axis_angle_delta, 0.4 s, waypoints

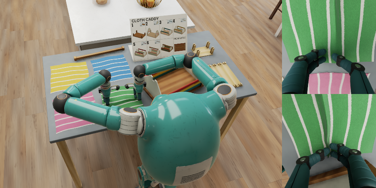R 372 77 877, 0 1 -100, 100 -8 0, 0, tips 0 -7 142, 12 9 145, -12 10 145. L 390 272 877, 0 0 -100, -100 9 0, 13, tips 0 15 144, 12 -15 146, -12 -15 146. Base. Camera -543 409 2090, 60 -23 -77, -30 -95 5

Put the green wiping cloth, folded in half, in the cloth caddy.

right position: 0.0 0.0 -0.1; rotation: 0.05 0.99 0.09 0.1; gripper: 0.5; thumb: 0.0 -0.5 0.3; index: 0.0 0.1 0.1; middle: 0.0 0.2 0.1
left position: 0.0 0.0 -0.1; rotation: -0.19 0.98 0.09 0.3; gripper: 2.1; thumb: 0.0 0.5 0.2; index: 0.0 -0.3 0.1; middle: 0.0 -0.4 0.1
base: 0.0 0.0 0.0
